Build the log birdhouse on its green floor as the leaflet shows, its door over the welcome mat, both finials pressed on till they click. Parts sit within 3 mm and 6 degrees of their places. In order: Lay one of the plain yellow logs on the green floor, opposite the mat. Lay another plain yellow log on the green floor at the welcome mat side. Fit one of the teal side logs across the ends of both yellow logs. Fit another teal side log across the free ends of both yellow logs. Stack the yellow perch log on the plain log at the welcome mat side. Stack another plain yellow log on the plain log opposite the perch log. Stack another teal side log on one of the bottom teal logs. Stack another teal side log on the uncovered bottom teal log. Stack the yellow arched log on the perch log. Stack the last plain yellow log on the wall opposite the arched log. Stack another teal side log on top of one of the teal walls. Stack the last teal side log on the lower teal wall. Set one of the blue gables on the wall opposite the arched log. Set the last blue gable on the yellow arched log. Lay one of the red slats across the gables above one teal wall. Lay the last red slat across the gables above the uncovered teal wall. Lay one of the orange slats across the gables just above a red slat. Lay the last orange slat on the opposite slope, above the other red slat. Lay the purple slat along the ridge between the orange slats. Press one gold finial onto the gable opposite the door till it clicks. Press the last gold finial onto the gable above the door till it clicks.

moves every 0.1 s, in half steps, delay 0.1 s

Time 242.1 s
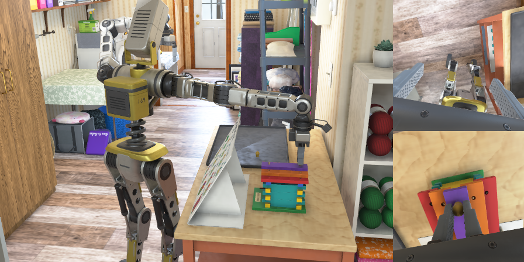C520 R591666600500600500483500402017e526608632 L460607812500600500582500443110e388564813

R501520498
hold
hold
hold
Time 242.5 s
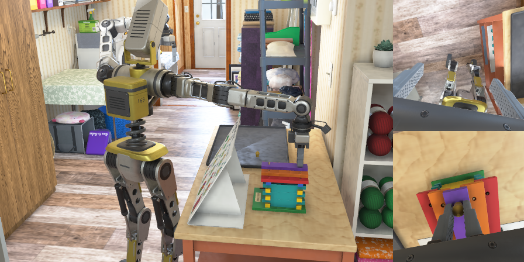C520 R590666600501600500483500402017e526608632 L459607813500600500582500443110e388564813

R501508498
R501502498501500503512
R500500500
hold
hold
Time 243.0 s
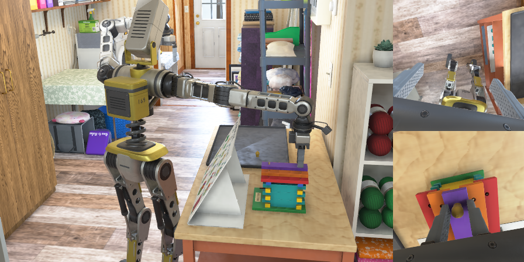C520 R591667600500600500483500402029e526608632 L460607812500600500582500443110e388564812

R500496500
R503484499
R501466503
R495446524
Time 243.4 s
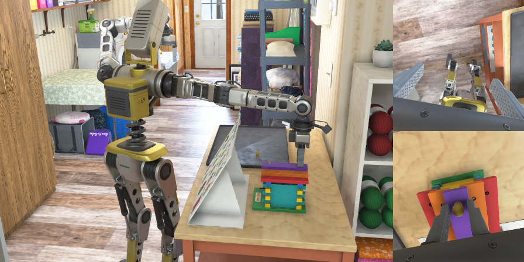C520 R591664600500600500483500402029e526607632 L460607812500600500582500443110e388564812

R490436550500502500500
R486452581e449472477
R482478607500502500505e449484477
R479494621e456488482
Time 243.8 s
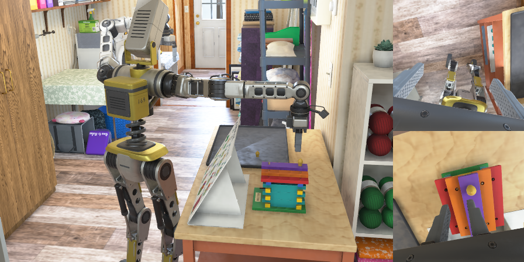C520 R589653613500600500482500402029e517600628 L460607812500600500582500443110e388564812

R478500629e474492489
R477506631
R477516631502502501500
R476534626
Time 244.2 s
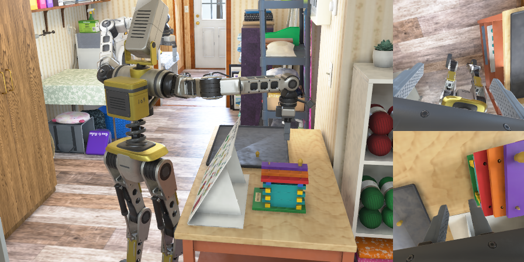C520 R584653640500600499481499402034e513598626 L460607812500600500582500443110e388564812

R476550622
R476562618502502501500
R477568614e536518513
R476572611
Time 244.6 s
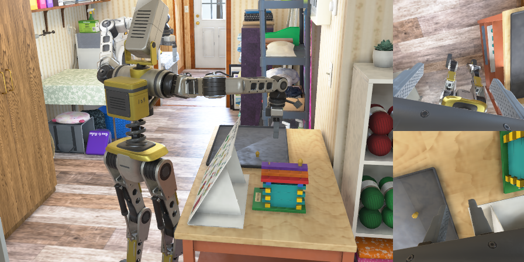C520 R578664665500600499480499402034e519600629 L460607812500600500582500443110e388564812

R476572611
R474568610
R472562612503502499500
R474550602
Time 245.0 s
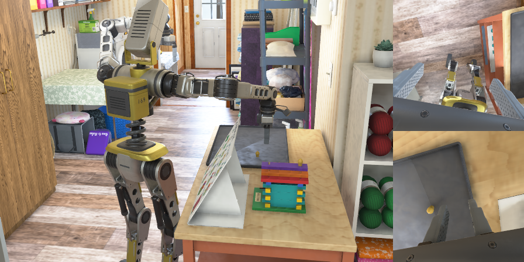C520 R573679689500600500480500402034e532604636 L460607812500600500582500443110e388564813

R479534584500502500500
R486518561
R490508541
R494502521
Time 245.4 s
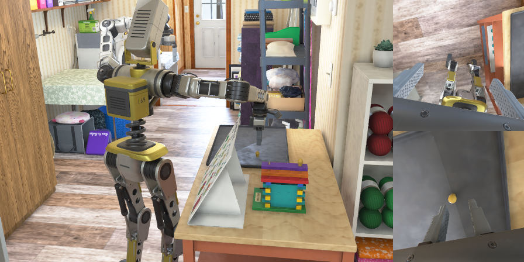C520 R569686705500600500478500402034e540609644 L460607812500600500582500443110e388564813

hold
hold
hold
R501534503
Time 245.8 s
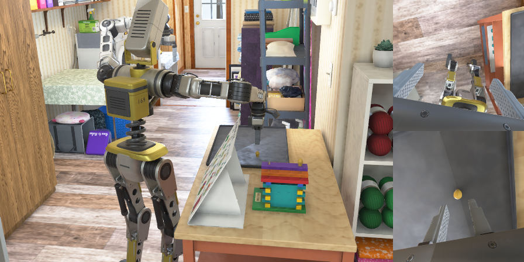C520 R568686707500600500478500402034e540609644 L460607812500600500582500443110e388564813

R501564503
R500564500
R501544498
R500532500
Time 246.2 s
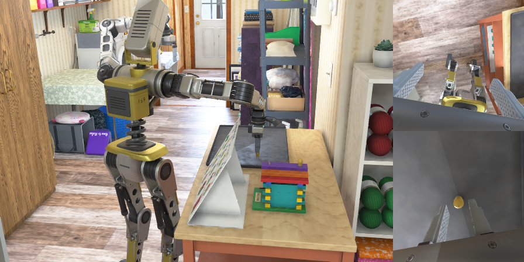C520 R568698707500600500478500402034e543611647 L460607812500600500582500443110e388564813

R500526500
R500518500
R500510500
hold
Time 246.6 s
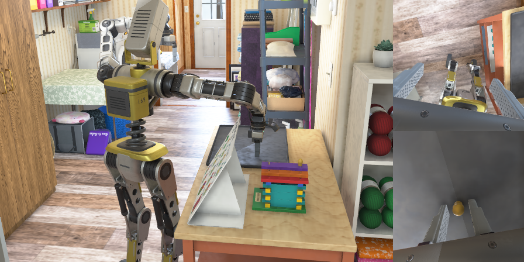C520 R568702707500600500478500402034e544612649 L460607812500600500582500443110e388564813

hold
R500500500500500500466
hold
hold
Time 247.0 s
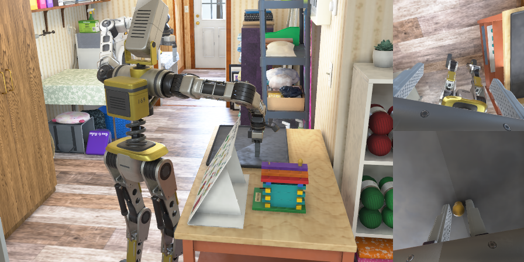C520 R568702707500600500478500402017e544612649 L460607812500600500582500443110e388564813

hold
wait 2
R501476498
R502448496
R504422484e472484467
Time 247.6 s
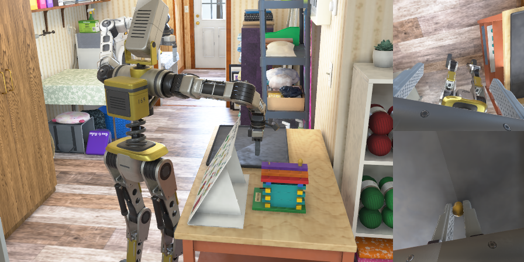C520 R569697707500600500478500402017e543610647 L460607812500600500582500443110e388564813

R507410466e461482458
R514410439
R520418413500498500500
R523430395
